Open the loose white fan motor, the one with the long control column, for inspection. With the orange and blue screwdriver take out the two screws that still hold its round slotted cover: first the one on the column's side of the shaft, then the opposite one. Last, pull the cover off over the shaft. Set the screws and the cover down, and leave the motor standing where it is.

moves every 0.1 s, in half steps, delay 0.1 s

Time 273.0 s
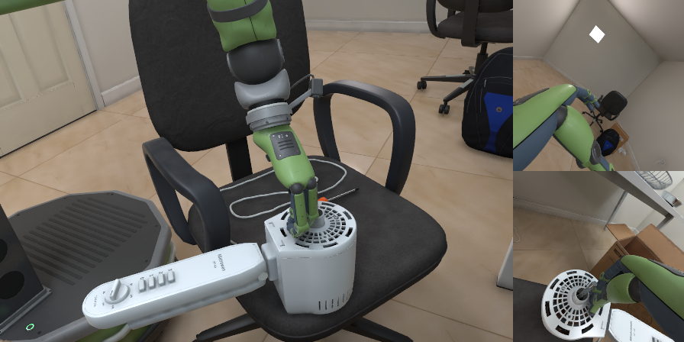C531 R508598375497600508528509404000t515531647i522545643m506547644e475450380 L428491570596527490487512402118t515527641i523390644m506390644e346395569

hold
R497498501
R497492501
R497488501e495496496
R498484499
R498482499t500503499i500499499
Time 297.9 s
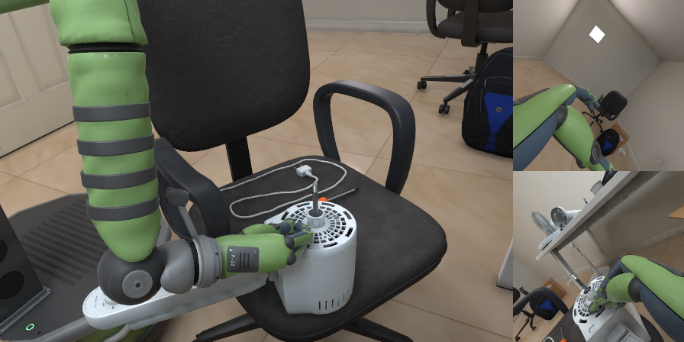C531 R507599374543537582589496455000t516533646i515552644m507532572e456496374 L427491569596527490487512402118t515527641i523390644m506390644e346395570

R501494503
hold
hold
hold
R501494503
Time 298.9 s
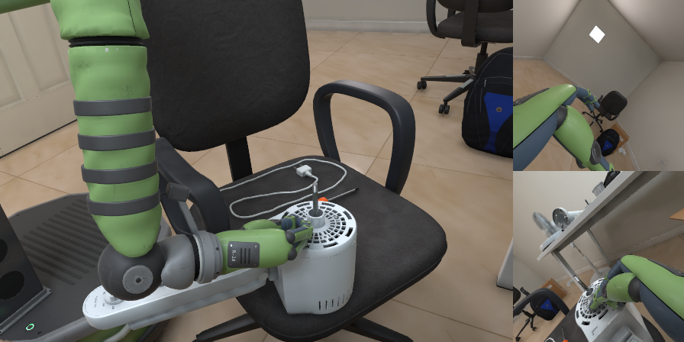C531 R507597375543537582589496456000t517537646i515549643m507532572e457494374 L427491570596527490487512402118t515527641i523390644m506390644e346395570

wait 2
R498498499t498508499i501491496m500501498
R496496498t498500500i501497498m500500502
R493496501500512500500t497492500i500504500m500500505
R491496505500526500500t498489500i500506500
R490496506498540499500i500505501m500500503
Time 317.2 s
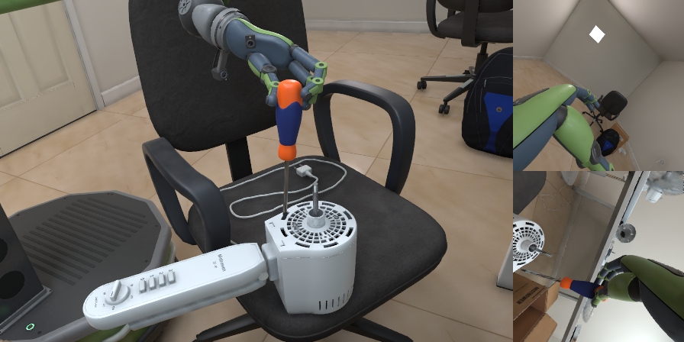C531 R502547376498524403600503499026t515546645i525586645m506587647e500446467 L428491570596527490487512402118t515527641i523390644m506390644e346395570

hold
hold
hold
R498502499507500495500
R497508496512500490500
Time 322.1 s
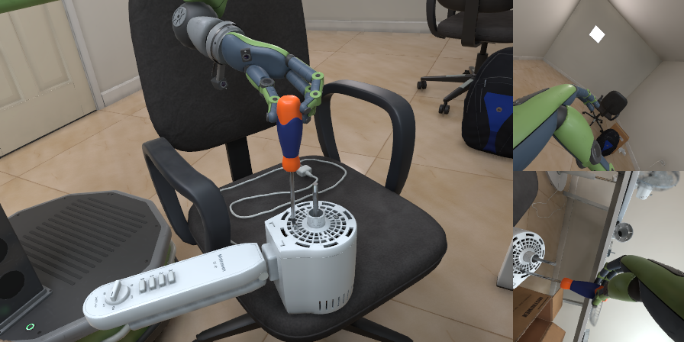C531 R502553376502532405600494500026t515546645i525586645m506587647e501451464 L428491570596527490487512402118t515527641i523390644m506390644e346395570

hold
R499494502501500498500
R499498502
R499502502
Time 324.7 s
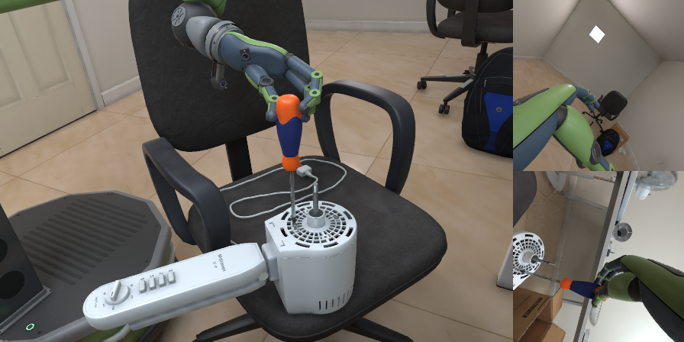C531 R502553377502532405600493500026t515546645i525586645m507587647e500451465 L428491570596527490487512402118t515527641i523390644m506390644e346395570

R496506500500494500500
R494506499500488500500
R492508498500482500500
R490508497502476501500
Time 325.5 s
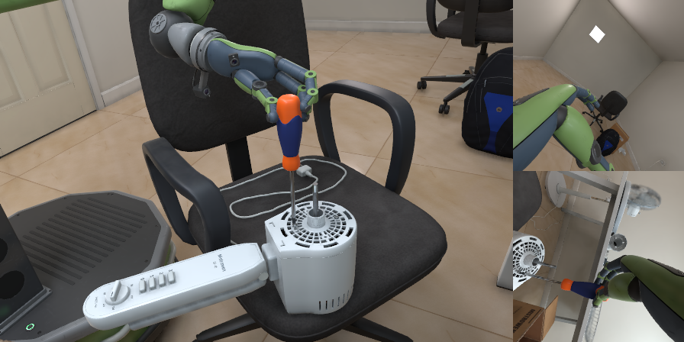C531 R501553376521531407598492519025t513547645i525586645m506588647e501459465 L427491570596527490487512402118t515527641i523390644m506390644e346395570

R488510488501458503500
R489510490501468503500
hold
hold
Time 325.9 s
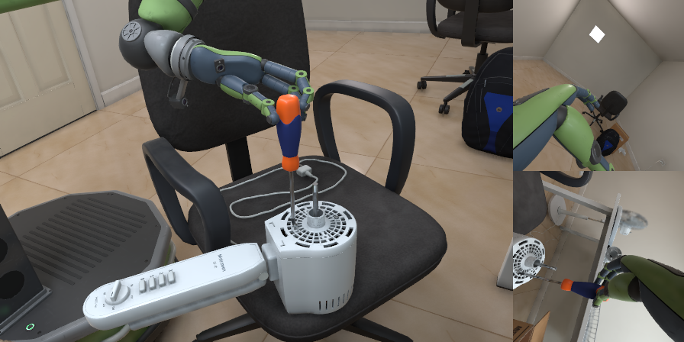C531 R501553375540531414592491539025t512547645i525586645m505588647e500469461 L427491570596527490487512402118t515527641i523390644m506390644e346395570

hold
hold
R496500500
R496490500
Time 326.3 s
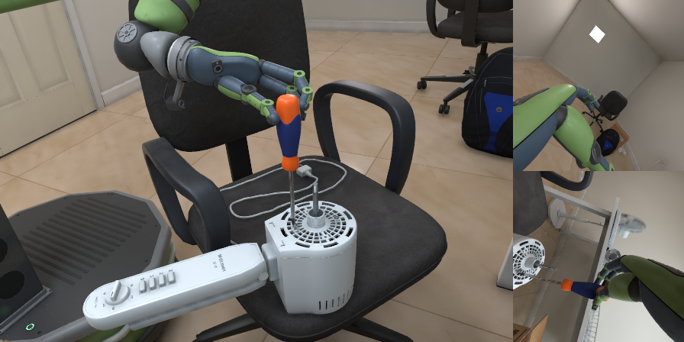C531 R501554375541531414591491541025t512547645i525586645m505588647e500471460 L427492570596527490487512402118t515527641i523390644m506390644e346395570

R496478500
R496470498
R498472499
hold
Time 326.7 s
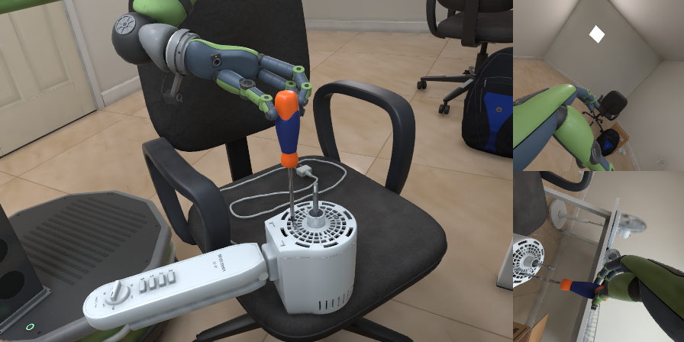C531 R501551375541532414591493541025t514547645i526586645m506588647e500469461 L428491570596527490487512402118t515527641i523390644m506390644e346395570

R498492499
hold
hold
R503468499503516499500
R509436504505534498500
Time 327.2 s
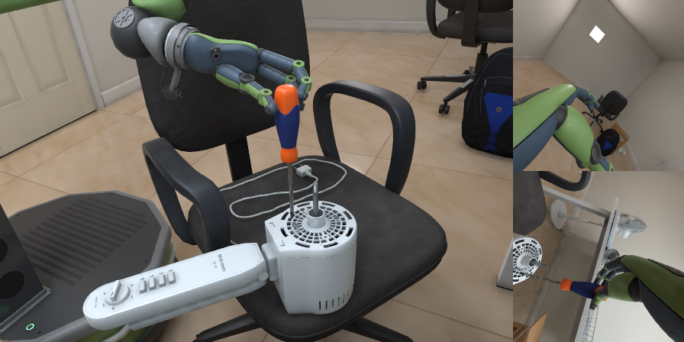C531 R501549375541532414591493541025t514547645i526586645m506588647e500467461 L428491570596527490487512402118t515527641i523390644m506390644e346395570

R515406520508554497500
R514398540512566497500
R515428574526568497500
R515468605542564496500e445306526
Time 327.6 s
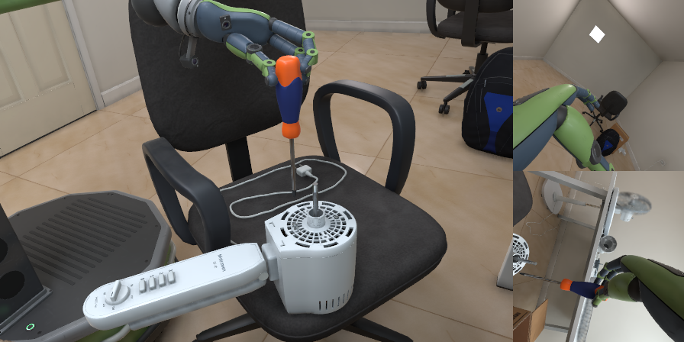C531 R502538376521534408598491519025t514547645i526586645m507588647e500444467 L428491570596527490487512402118t515527641i523390644m506390644e346395570

R519510625554558493500
R523532631563550490500
R522546629564546487500
R521556626565544485500
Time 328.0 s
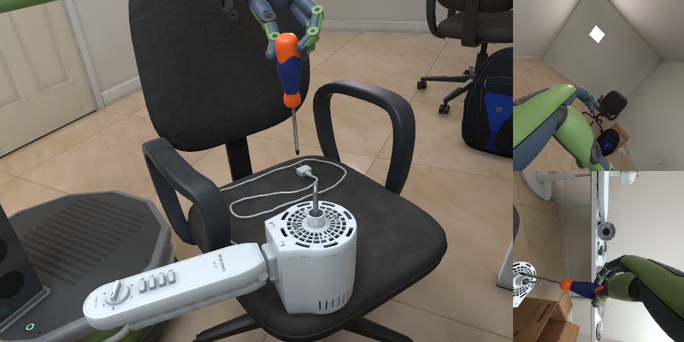C531 R503537394492556418598488483025t514547645i526586645m507588647e492417470 L428491570596527490487512402118t515527641i523390644m506390644e346395570

R516570613563544480500
R512586599563544475500
R504604578561542467500e528544460
R500618560557542461500e541574453
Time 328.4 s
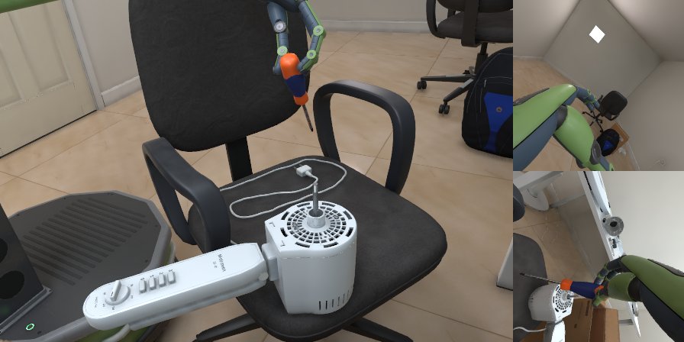C531 R506550414482582445589490456025t514547645i526586645m507588647e490411467 L428491570596527490487512402118t515527641i523390644m506390644e346395570

R494628544551542458500e548600443
R490634535551542456500
R488638530549542455500
R488640530549542455500
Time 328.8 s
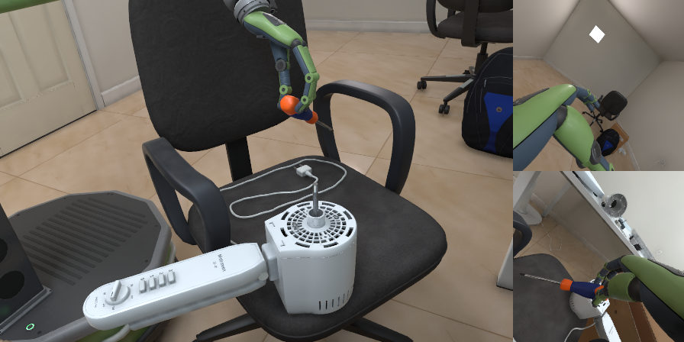C531 R506570424492596475574489434025t514547645i526586645m507588647e497425460 L428491570596527490487512402118t515527641i523390644m506390644e346395570

R486642529546540456500
R486644529545538458500
R486644524538534463500e505668440
R488644521533528469500e492668447
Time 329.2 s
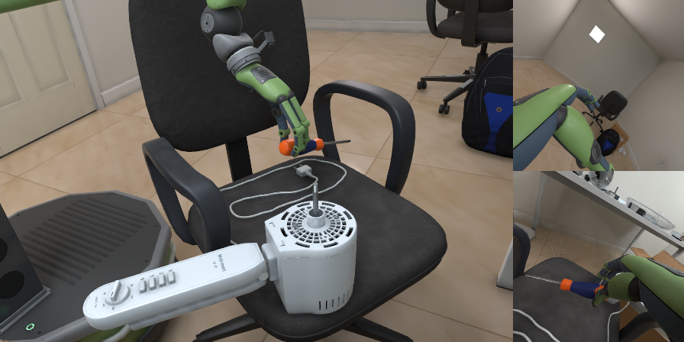C531 R506593430513599499555492417025t514547645i526586645m507588647e502449450 L428491570596527490487512402118t515527641i523390644m506390644e346395570

R491640513521518479500e484656465
R495632506
R496616503
R497598501
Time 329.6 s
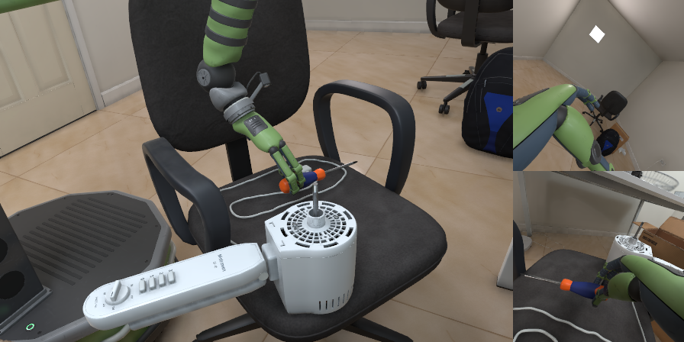C531 R506616434526596511544498410025t514547645i526586645m507588647e500474443 L428491570596527490487512402118t515527641i523390644m506390644e346395570

R498576499
R498556499
R498534499
hold
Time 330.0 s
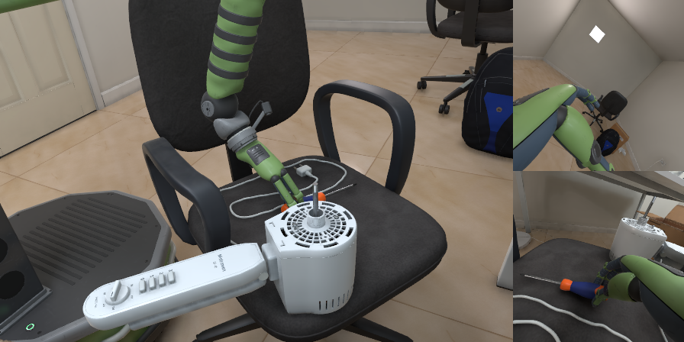C531 R506630434527596511544498410025t514547645i526586645m506588647e497487444 L428491570596527490487512402118t515527641i523390644m506390644e346395570

hold
hold
hold
Rt512483502i500512500m500508500
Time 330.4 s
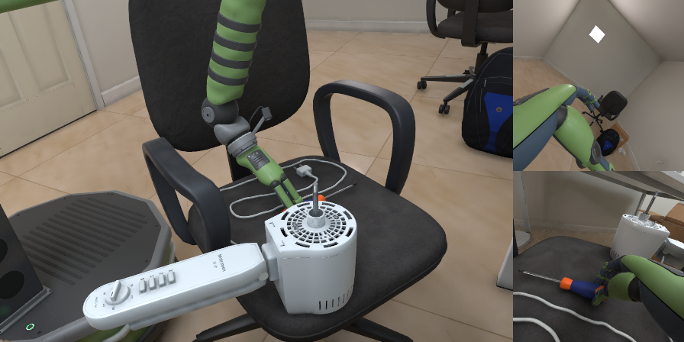C531 R505632434528595511543498410025t514547645i526586645m507588647e496489444 L427491570596527490487512402118t515527641i523390644m506390644e346395570

Rt512470502i501519499m500512500
Rt512471502i501523498m500516499
Rt509479500i500509499m500508499
Rt501500499i499494500m500500499
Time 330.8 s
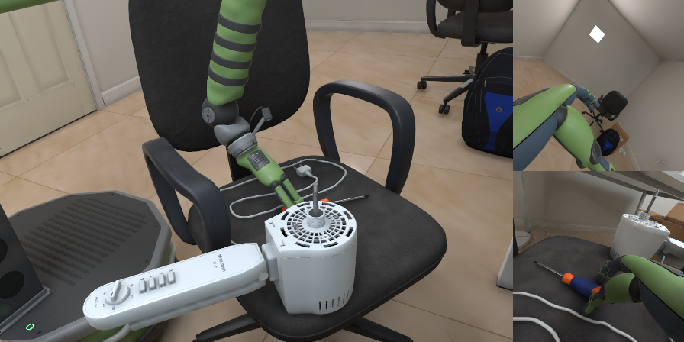C531 R505633434527596511544498410064t526522647i527604644m507598647e496490444 L428492570596527490487512402118t515527641i523390644m506390644e346395570

Rt497507500i498488501m500494499
Rt495508500i498491500m500494498
Rt497504500i498496500
hold
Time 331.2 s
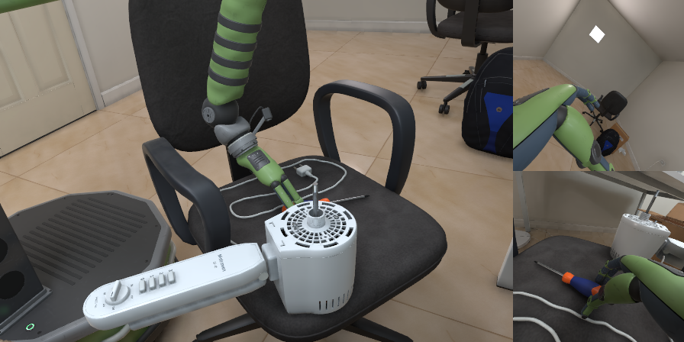C531 R505633434527596511544498410058t526523647i525596644m507596645e496489444 L428491570596527490487512402118t515527641i523390644m506390644e346395570

hold
Ri499500500
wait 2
R504494502497504505500
R507492504495508511500
R510492507494510513500
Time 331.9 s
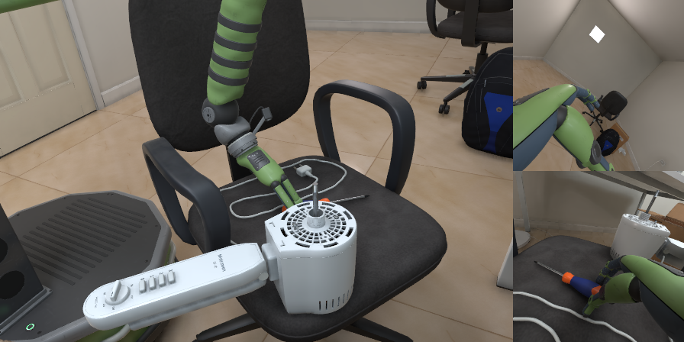C531 R505633434527596511543498410055t525525647i523595644m507595644e496489444 L428491570596527490487512402118t515527641i523390644m506390644e346395570

R508494506496510513500
hold
R503496504497504505500
hold
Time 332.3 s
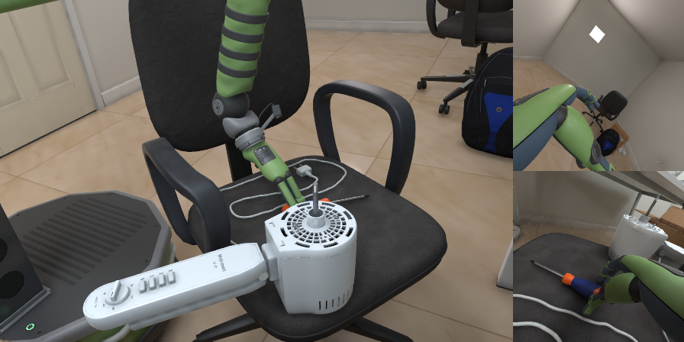C531 R507632434521598507539498408055t525525647i523595644m507595644e497486447 L428491570596527490487512402118t515527641i523390644m506390644e346395570

hold
hold
hold
Rt501526499i500483500m500482500
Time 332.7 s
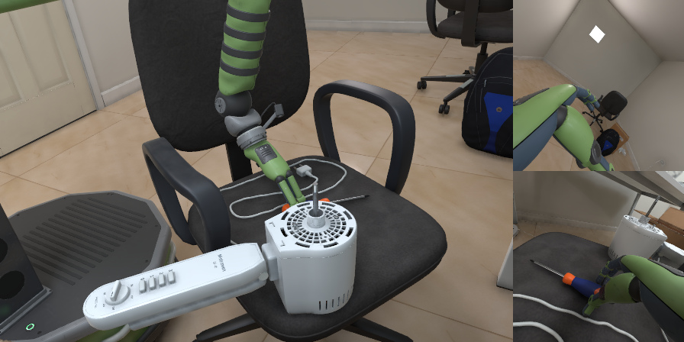C531 R507632435520598506538498408055t525525647i523595644m507595644e497486447 L428491570596527490487512402118t515527641i523390644m506390644e346395570

Rt503541494i501480500m500483500
Rt503538493i500481499m500483500
Rt503535490i500481499m499483498
Rt501537488i499479498m499482497
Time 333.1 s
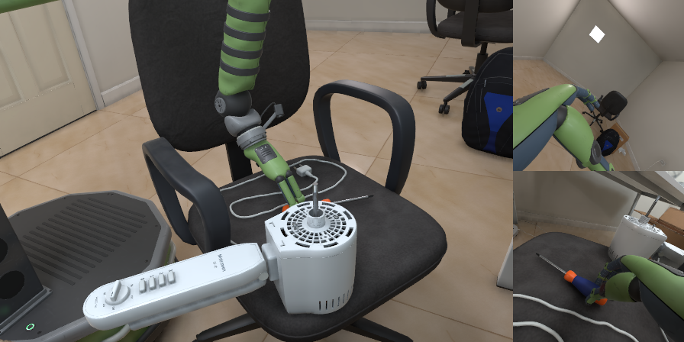C531 R507632435520598506538498408025t528544646i524585645m507583645e497486447 L428491570596527490487512402118t515527641i523390644m506390644e346395570

Rt498537488i500479497
Rt494536487
Rt492537487m500485497
Rt492537487
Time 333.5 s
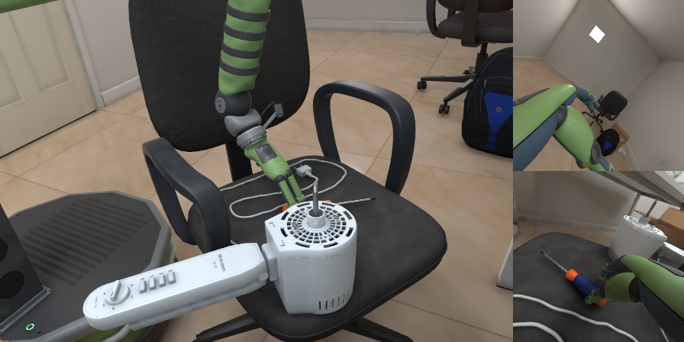C531 R507632435520598506538498408024t527544648i524585645m505582646e497486447 L428491570596527490487512402118t515527641i523390644m506390644e346395570

R498500499
hold
hold
hold
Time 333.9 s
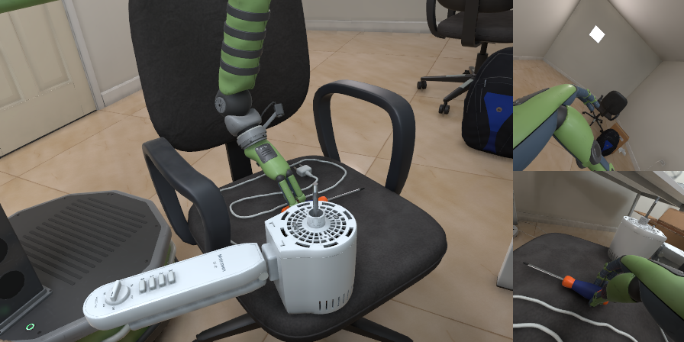C531 R507631435520598505538497408026t518544647i525583645m506586646e497486447 L428491570596527490487512402118t515527641i523390644m506390644e346395570

hold
Rt512479501i500512500m500508500
Rt512470500i500519499m500512500
Rt513466499i500522498m500516499
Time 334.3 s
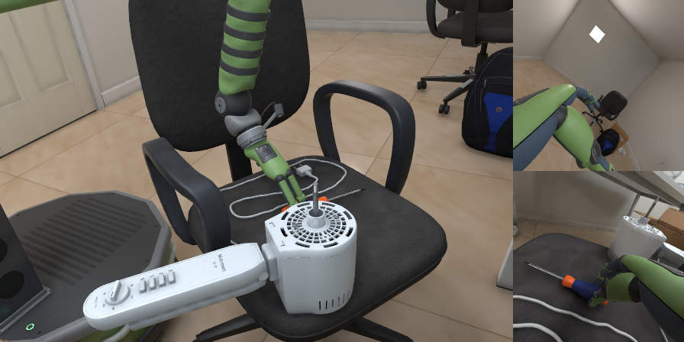C531 R507632435520598505538497408034t524538648i525587645m506588646e497486448 L428491570596527490487512402118t515527641i523390644m506390644e346395570

Rt505486499i499509499m500505499
Rt498507499i499494500m500496498
Rt495515500i499489501m500493499
Rt495512499i499491500m500495499
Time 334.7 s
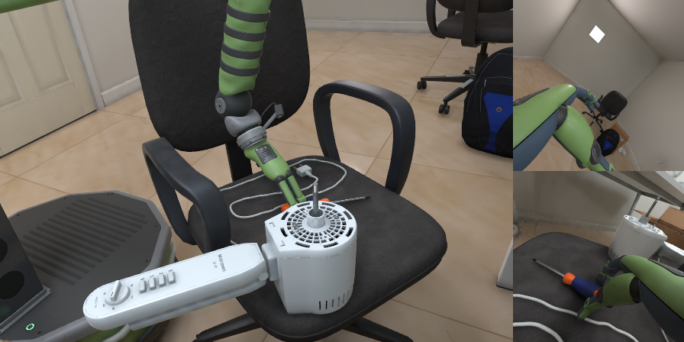C531 R507632435520598506538498408062t530520647i524598644m506595645e497486447 L428491570596527490487512402118t515527641i523390644m506390644e346395570

hold
Rt499503500
hold
Rt500501500
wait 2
Rt504523498i500483500m500483499
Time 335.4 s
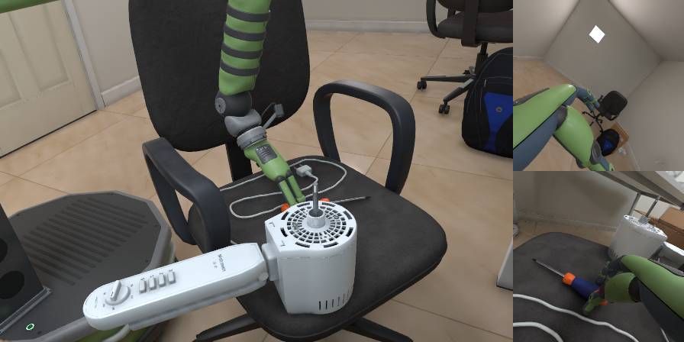C531 R507632435520598506538498408047t526529647i523592644m506592644e497486447 L428491570596527490487512402118t515527641i523390644m506390644e346395570

Rt505537494i500481500
Rt505533494i500484500m500484499
Rt503538488i499481498m501486499
Rt501542485m501484498
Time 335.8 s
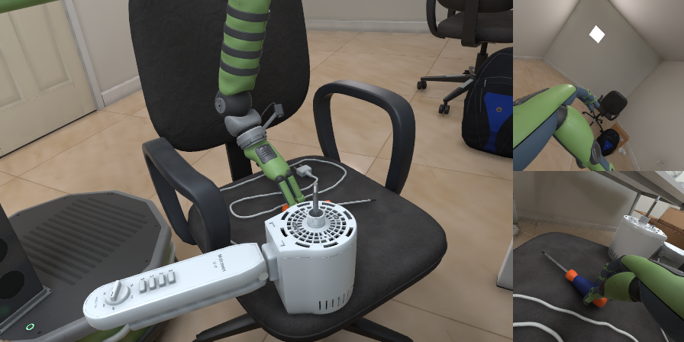C531 R507632435520598506538498408022t533545646i523584645m506580645e497486447 L428491570596527490487512402118t515527641i523390644m506390644e346395570

Rt498542485i500480497
Rt493542484
Rt492542484
Rt492542484
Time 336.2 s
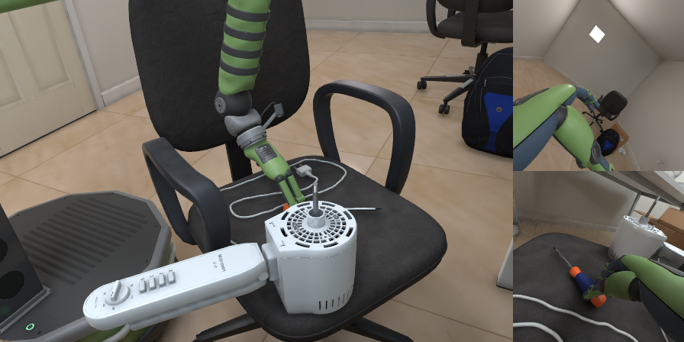C531 R507632435520598506538498408017t536549645i523584645m506578646e497486447 L428491570596527490487512402118t515527641i523390644m506390644e346395570

hold
hold
Rt490520495i500499499m500492498
Rt490524493m501488496
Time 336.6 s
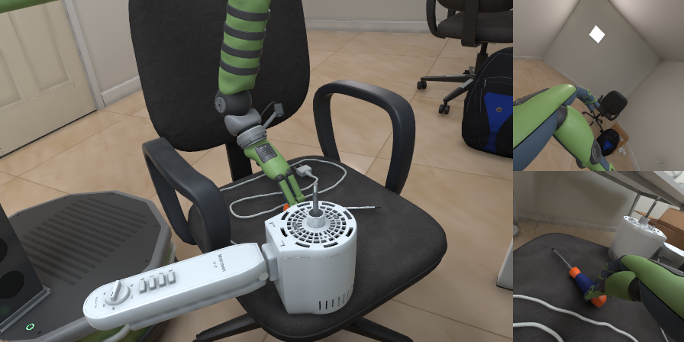C531 R507631435520598506538498408017t534549645i523585645m506579646e497486448 L428491570596527490487512402118t515527641i523390644m506390644e346395570

hold
Rt495524493m501483496
Rm501482496
Rt495524493i500496499
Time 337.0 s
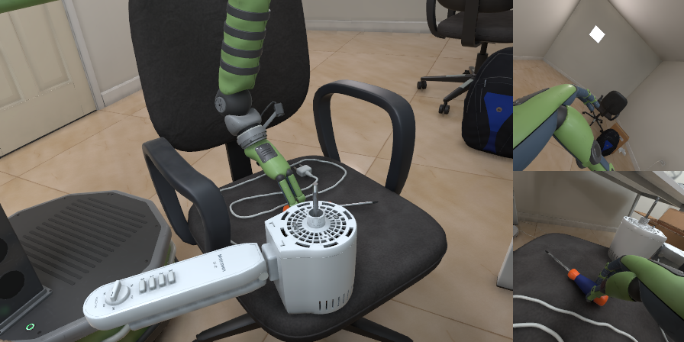C531 R507631435520598506538497408020t529550645i522588644m505583646e497486448 L428491570596527490487512402118t515527641i523390644m506390644e346395570

Ri500497499
hold
hold
Rt487475502i500510500m500514500
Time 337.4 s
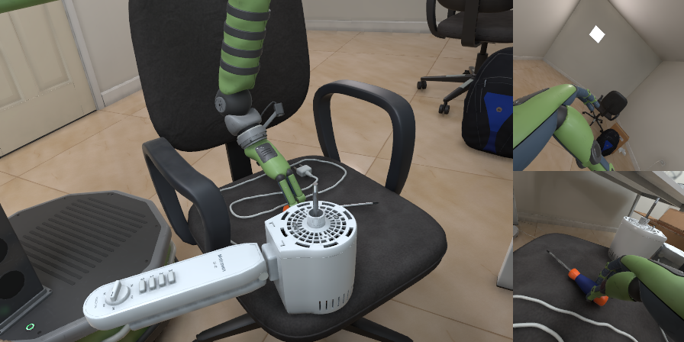C531 R507631435520598506538497408020t529550645i522588644m504583646e497486448 L428491570596527490487512402118t515527641i523390644m506390644e346395570

Rt482468501i500515500m500519500
Rt480469500i500516499m499521500
Rt495482499i500502500m500508499
Rt506499500i500494500m501496498
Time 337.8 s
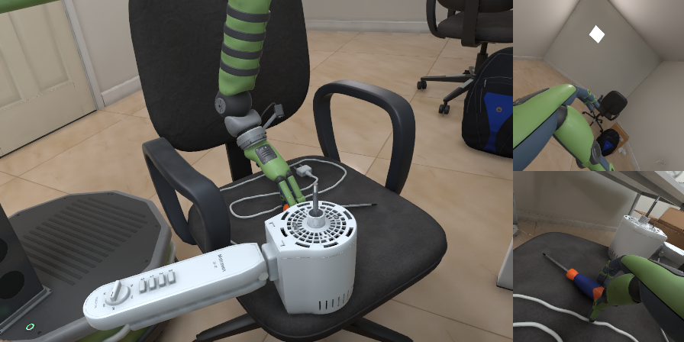C531 R507632435520598506538498408064t512523647i522602644m504601646e497486447 L428491570596527490487512402118t515527641i523390644m506390644e346395570

Rt511505501i501492501m502492498
Rt508507500
Rm501497500
hold
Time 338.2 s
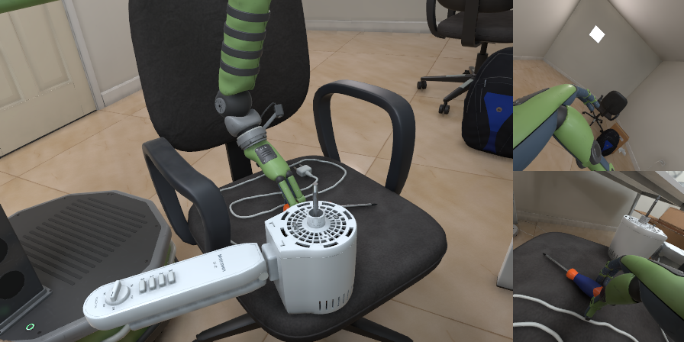C531 R507632435520598506538498408057t520524647i523595644m506596644e497486447 L428491570596527490487512402118t515527641i523390644m506390644e346395570

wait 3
R500498500501506498500
R503498499501514498500
R503498499502520496500
R503500499502522496500
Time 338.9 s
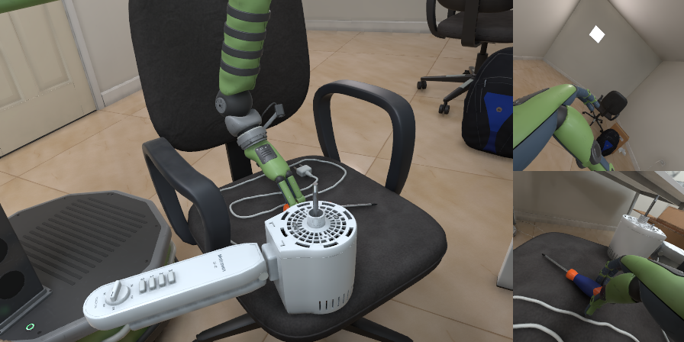C531 R507632435520598506536498407054t521526647i523595644m506595644e497486447 L428491570596527490487512402118t515527641i523390644m506390644e346395570

R503500499501516498500
hold
hold
hold
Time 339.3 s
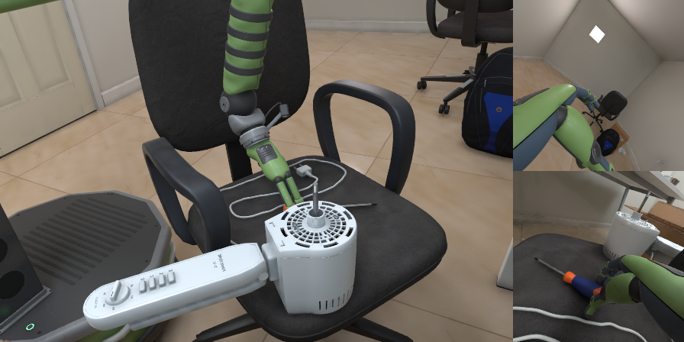C531 R508632434522597504527498404054t521526647i523595644m506595644e497486447 L428491570596527490487512402118t515527641i523390644m506390644e346395570

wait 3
R500498500
hold
hold
Rt503527498i500483500m500482500
Rt504541494i500480500m500483500
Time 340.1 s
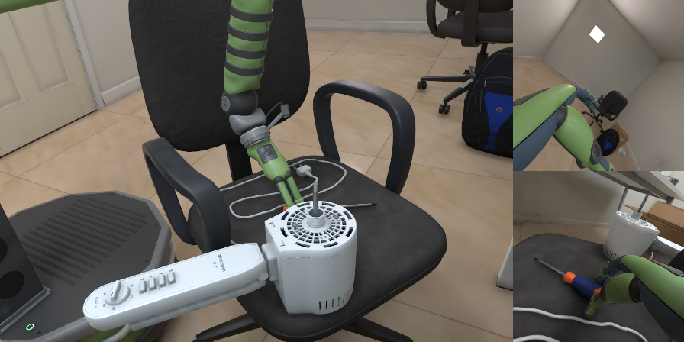C531 R508632435522598504526498403054t521526647i523595644m506595644e497486447 L428491570596527490487512402118t515527641i523390644m506390644e346395570

Rt504537494i500481500m500483500
Rt504537489i500480498m500483498
Rt504541486i500478497
R500498500t502542485
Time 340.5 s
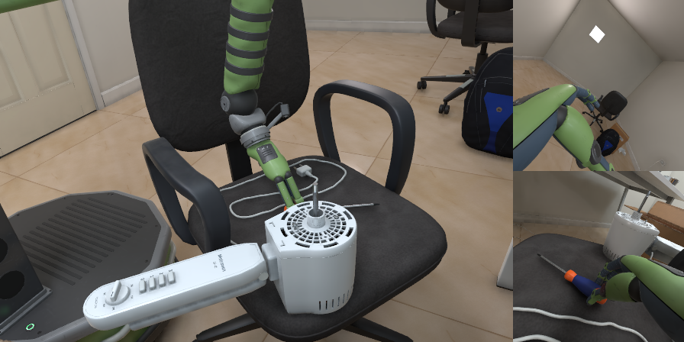C531 R508632435522598504526498403025t525545647i524587645m506583646e497486447 L428491570596527490487512402118t515527641i523390644m506390644e346395570

Rt499542485
Rt497541484i498477496
Rt496541484
hold
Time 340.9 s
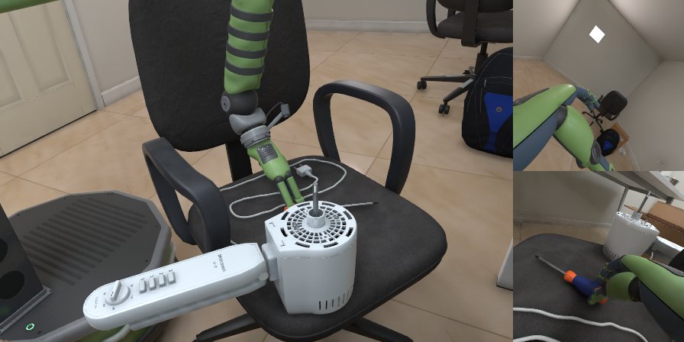C531 R508632435522598504526498403025t522546646i524588645m506585647e497486447 L428491570596527490487512402118t515527641i523390644m506390644e346395570

R498498499
hold
hold
Rt513484501i500506500m500505500
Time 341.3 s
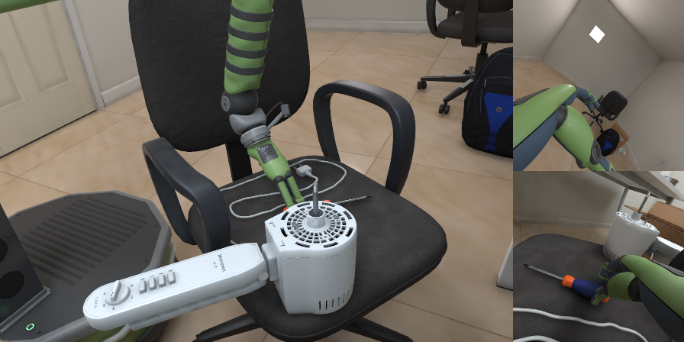C531 R508632435522598504526498403026t517546645i525587645m506587647e497486447 L428491570596527490487512402118t515527641i523390644m506390644e346395570

Rt513477502i500509500m500508500
Rt513473502i500511500m499512500
Rt508484500i499506499m500505499
Rt500501500i499498499m500498498
